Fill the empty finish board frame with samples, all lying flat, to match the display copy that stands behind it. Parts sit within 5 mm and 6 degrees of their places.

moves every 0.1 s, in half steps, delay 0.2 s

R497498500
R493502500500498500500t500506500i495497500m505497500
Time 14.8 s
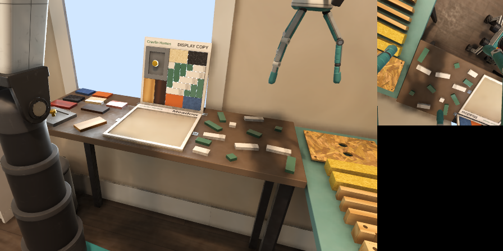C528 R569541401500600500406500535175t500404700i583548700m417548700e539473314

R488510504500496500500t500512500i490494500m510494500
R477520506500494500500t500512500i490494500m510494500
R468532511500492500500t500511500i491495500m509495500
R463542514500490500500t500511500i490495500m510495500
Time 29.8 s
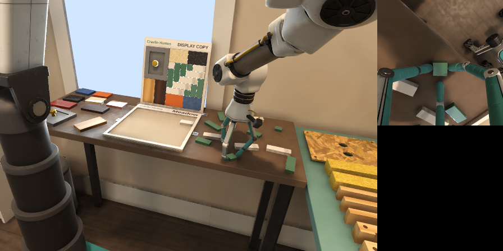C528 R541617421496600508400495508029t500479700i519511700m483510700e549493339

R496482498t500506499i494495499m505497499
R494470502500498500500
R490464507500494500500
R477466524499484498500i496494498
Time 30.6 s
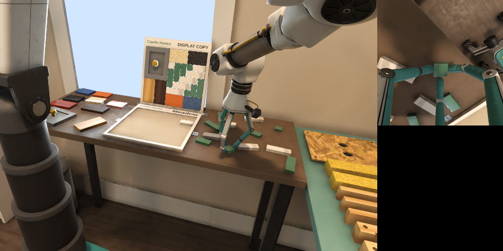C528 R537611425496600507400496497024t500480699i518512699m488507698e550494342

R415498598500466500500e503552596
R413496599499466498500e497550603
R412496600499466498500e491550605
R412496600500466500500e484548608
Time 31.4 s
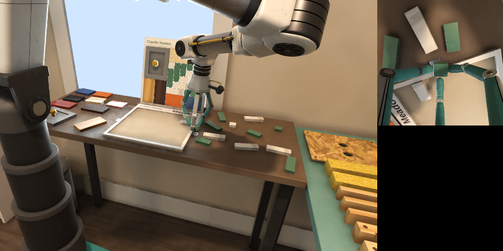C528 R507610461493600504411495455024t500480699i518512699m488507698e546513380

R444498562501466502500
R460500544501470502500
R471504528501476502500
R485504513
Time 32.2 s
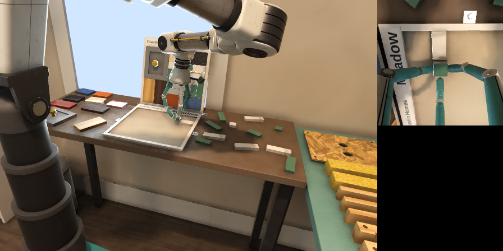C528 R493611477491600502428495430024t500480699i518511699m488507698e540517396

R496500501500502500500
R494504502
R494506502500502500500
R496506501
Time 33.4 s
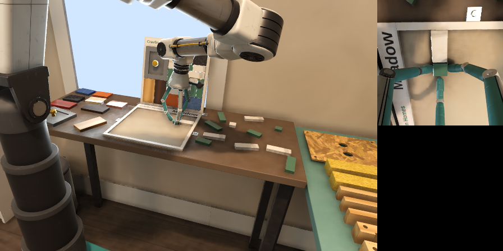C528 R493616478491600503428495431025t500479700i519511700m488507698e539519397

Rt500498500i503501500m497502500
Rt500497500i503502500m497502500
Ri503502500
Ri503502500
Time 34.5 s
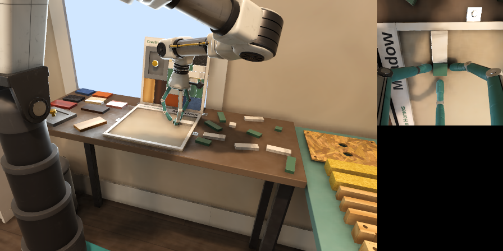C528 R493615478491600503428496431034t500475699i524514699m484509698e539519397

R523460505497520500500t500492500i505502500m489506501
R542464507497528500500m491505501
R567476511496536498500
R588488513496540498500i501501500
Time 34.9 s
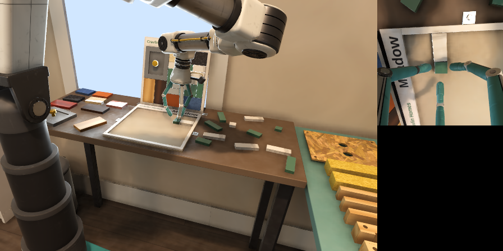C528 R496609478492600503422495437046t500470700i526515699m476514699e541516396

R603494517496542498500m499501500
R610496520496542498500
R613496520498542497500
R613498520498542497500e502488506
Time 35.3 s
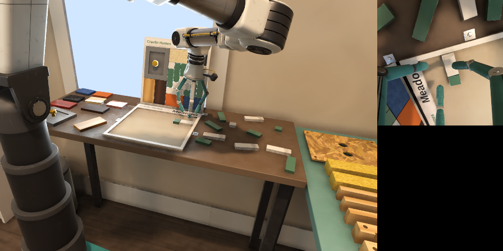C528 R512608481493600502409494459052t500467700i528516699m472516699e542514393

R614496519498542497500
R614496519498542497500
R612498518498542497500
R612498518498542497500
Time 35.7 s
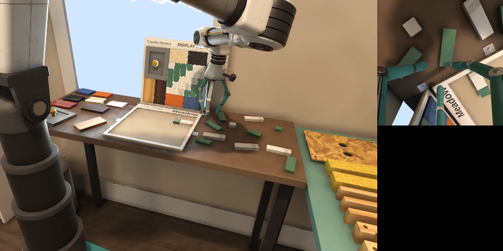C528 R534607485495600501401495484053t500467700i528516699m472517699e542512395

R612498518497542495500
R612496518498542494500
R606498518498542494500
R600498517499542496500
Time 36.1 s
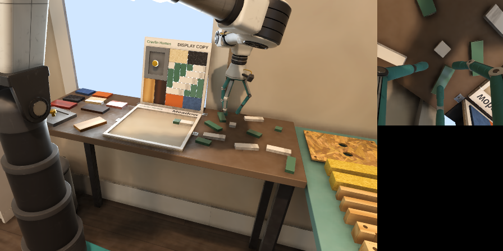C528 R555608488496600500401496511053t500467700i528516699m472517699e540512401

R585508515499542496500
R570516512499542496500
R546518506499536496500
R528510502499528496500
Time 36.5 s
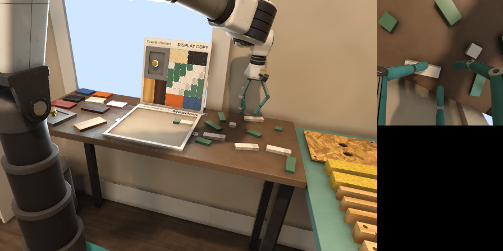C528 R573609492498600500407498537053t500467700i528516699m472517699e533513413

R513502501499518496500
R503498498
hold
hold
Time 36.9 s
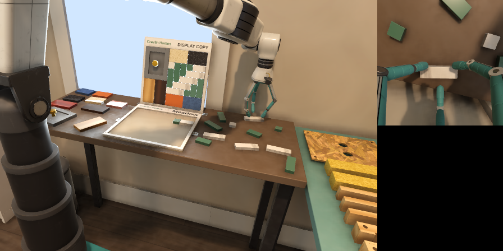C528 R579612493499600500415499552053t500467700i528516699m472517699e528514420

hold
hold
hold
R493494493
hold
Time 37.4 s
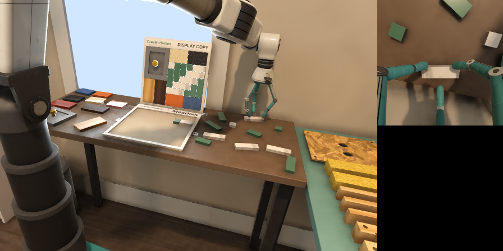C528 R580612493500600499415500552053t500467700i528516699m472517699e528514419

R493494493
hold
hold
hold
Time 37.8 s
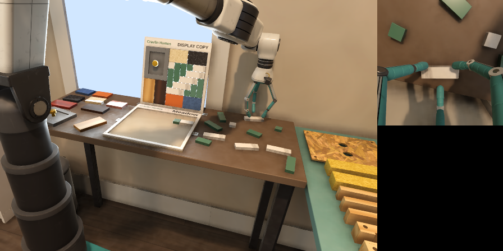C528 R579612492500600499415500552053t500467700i528516699m472517699e529514418

R495506496
R496518498
R494524499
R493522497
R494514495
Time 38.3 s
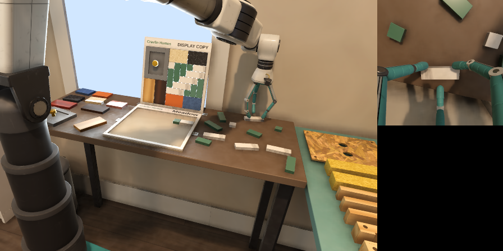C528 R580614493500600500415500552053t500467700i528516699m472517699e525515422

R493508493e484502512
Re499500498
Re502500496
Re496502501
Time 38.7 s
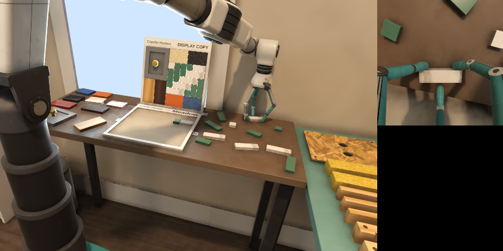C528 R580618493500600500415500552053t500467700i528516699m472517699e521516426

Rt500503500i498499500m502498500e494502502
Rt500508500i493496500m507496500e496500501
Rt500512500i490494500m510494500e496500501
Rt500502500i497498500m503498500e496500501
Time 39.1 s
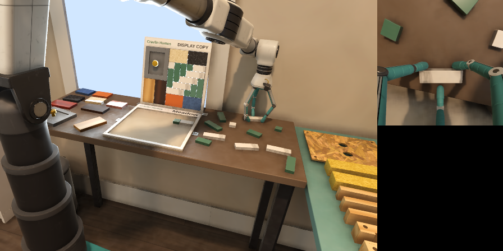C528 R580618493500600500415500552050t500469700i527516699m473516699e521516427

Rt500504499i495497499m505497499e498504497
R491488491i496499498m505497498e507502485
R490478493t500506499i494497499m507496499e521498470
R489466491i495498499m507496498
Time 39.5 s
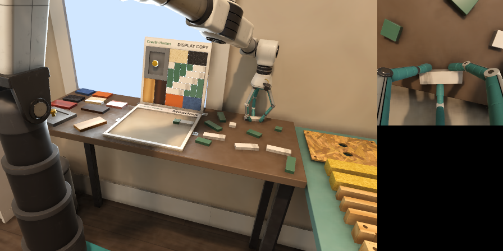C528 R580618493500600500415500552036t500476699i521511699m478513699e522516426

R485460489502502499500
R470462485502504499500i496500499
R450468479501506502500i496501499
R426480469501506502500
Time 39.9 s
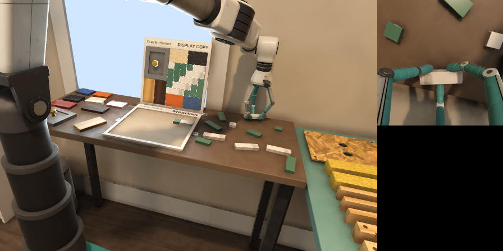C528 R578613492501600500415501553033t500478699i519509699m478513700e531514414

R407488463501508502500
R395494460500508500500
R388496457498508501500e526498437
R387496456500508503500
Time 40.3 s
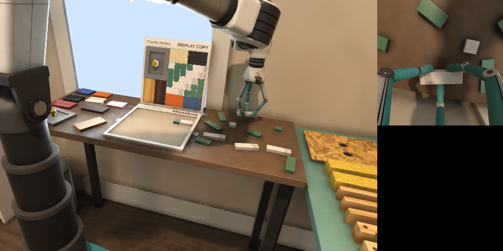C528 R566610487501600500418501557033t500479699i519510699m478513700e540514399

R387496456500508503500t500502499i496502499
R387496456500508503500
R387498456498508501500
R387498456500508500500
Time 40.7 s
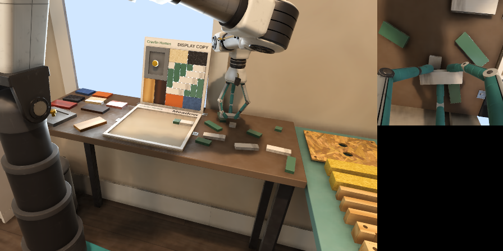C528 R545610479501600500421500561033t500479699i519511699m478513700e544514389

R387498456501508502500
R387498456500508503500
R388498457500508503500e499508488
R392498459498508501500e498508494
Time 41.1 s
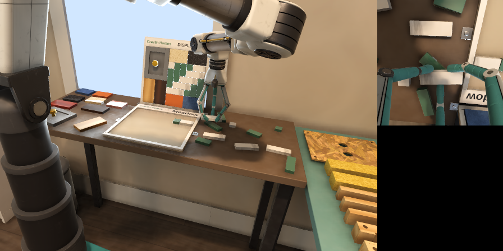C528 R525610471501600501424500565033t500479698i519511699m478513700e545516384

R399496462500508500500
R413498464500508500500
R427498471
R448502478498506501500
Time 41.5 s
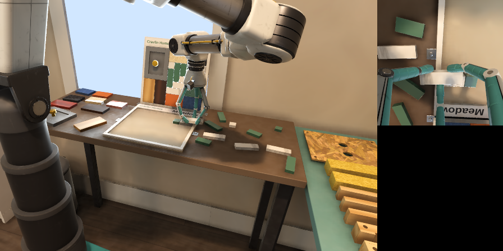C528 R506610464501600500427500569033t500479698i519511699m478513700e544518383

R463504487498506501500
hold
R490500497
hold
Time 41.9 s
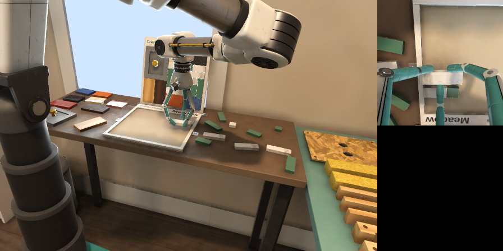C528 R497611461500600500430500572033t500479698i519511699m478513700e543520384

hold
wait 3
R501498502
hold
R501498502
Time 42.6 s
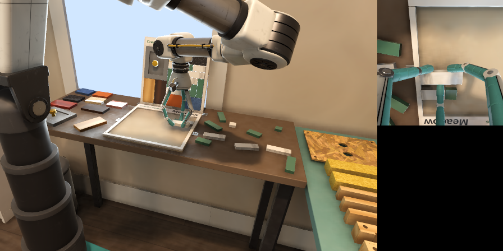C528 R497611461500600500430500572033t500479698i519511699m478513700e543520384

hold
hold
R499502498
R500508497502502499500
R499516496
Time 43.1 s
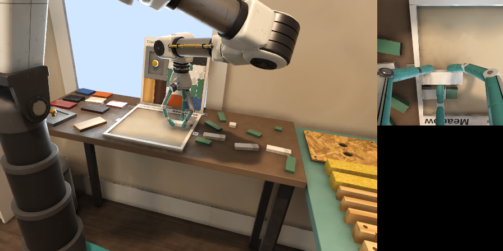C528 R498611461500600500430500572033t500479698i519511699m478513700e543520384

R499520496500502500500
R500518497
R500514500t500501500i498500500m506497498
Rt500501500i499500500m502499500
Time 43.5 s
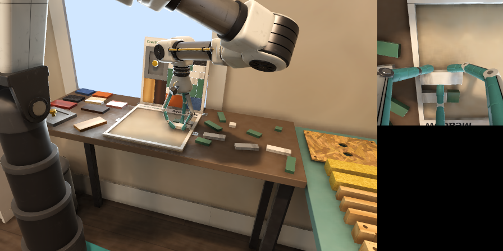C528 R498615460500600500431500573033t500479698i519511699m478513700e542522383

R497502500t500499500i501500500m499500500
Rt500499500i501501500m499500500
Rt500498500i502502500m498501500
Rt500497500i502502500m498501500
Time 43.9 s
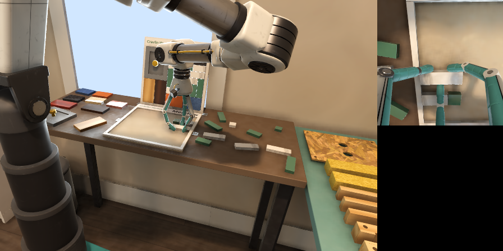C528 R498616461500600500431500573035t500478699i520511699m476514700e542522383

Rt500497500i502502500
Ri502501500
R498498497502500499500t500498500i502501500m500500499
R498496497508500497500t500497501m501499500
R495494493517498496500i502501501
R495492493521498495500
